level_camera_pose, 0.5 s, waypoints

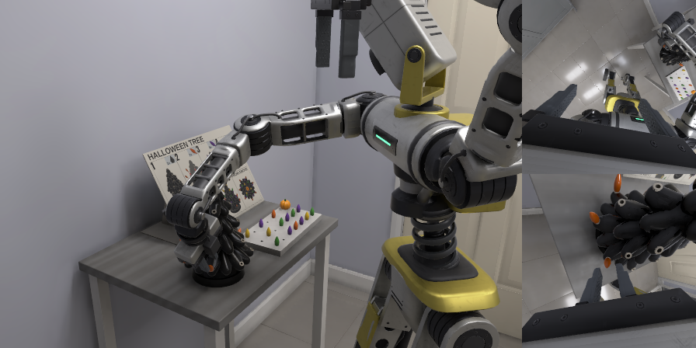R -124 564 979, 15 84 52, 47 -52 71, 26. L 104 78 690, 0 100 0, -14 0 99, 110. Base. Camera 669, 0 34 94, 100 0 0
R469641495515584552547448571026 L526520423500600500486500599110 B500500500

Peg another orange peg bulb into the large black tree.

R483630501514588545544454577026
